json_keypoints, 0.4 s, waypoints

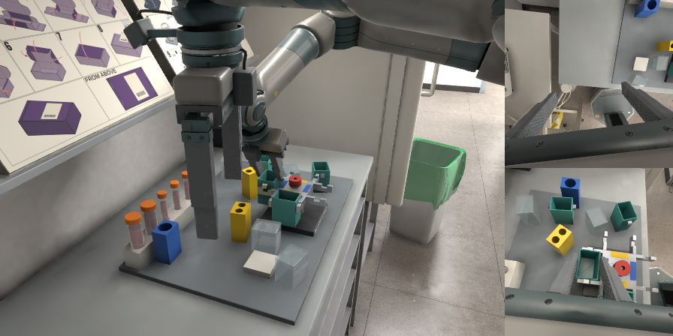R 632 -255 1026, -13 -53 -84, -97 25 -1, 43. L 636 205 1230, 0 0 -100, 0 -100 0, 128. Base. Camera 523 620 1484, 15 -88 -45, -99 -16 -2
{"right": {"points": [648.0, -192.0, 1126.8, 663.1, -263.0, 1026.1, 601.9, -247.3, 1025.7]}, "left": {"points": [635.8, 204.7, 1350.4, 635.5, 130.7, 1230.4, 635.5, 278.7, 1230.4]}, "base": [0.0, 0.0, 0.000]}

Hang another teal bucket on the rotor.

{"right": {"points": [642.1, -190.4, 1123.6, 653.5, -260.1, 1022.8, 599.9, -246.4, 1022.4]}, "left": {"points": [635.1, 204.6, 1350.8, 635.0, 130.5, 1230.9, 634.9, 278.5, 1230.8]}, "base": [0.0, 0.0, 0.001]}
